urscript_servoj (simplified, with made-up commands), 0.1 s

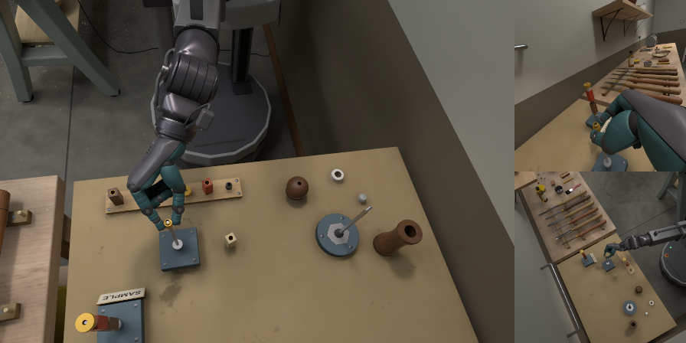R joints 12 103 177 -22 -49 88, 856 -205 1083, 73 17 -67, 23 -97 0, 0, tips 16 38 122, 16 63 122, 7 33 76, -8 30 69, -17 31 61. Torso joints 555. Base. Camera 1041 -157 1616, -41 20 -89, 22 97 11
servoj([0.2112, 1.8005, 0.177, -0.3904, -0.8574, 1.5321])
rq_move(255)
set_thumb([0.016, 0.038, 0.122])
set_index([0.016, 0.063, 0.122])
set_middle([0.007, 0.033, 0.076])
set_ring([-0.008, 0.030, 0.069])
set_little([-0.017, 0.031, 0.061])
set_torso([0.555])
set_base([0.000, 0.000, 0.0000])

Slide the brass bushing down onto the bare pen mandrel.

servoj([0.2113, 1.8031, 0.178, -0.3896, -0.8591, 1.5309])
set_thumb([0.016, 0.039, 0.122])
set_index([0.016, 0.062, 0.122])
set_ring([-0.008, 0.030, 0.070])
set_little([-0.016, 0.031, 0.061])
set_base([0.000, 0.000, 0.0001])
